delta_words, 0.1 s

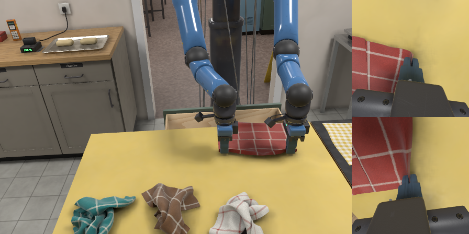R 123 725 897, 1 100 2, -8 2 -100, 3. L 353 726 876, 1 100 3, -7 3 -100, 3. Base. Camera 1547, -4 54 84, 100 7 0

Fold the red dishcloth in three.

R right 1 up 13 away 13 tipnear 2 tipleft 1 close 1 L right 1 up 13 away 12 tipnear 2 close 1 B500500500
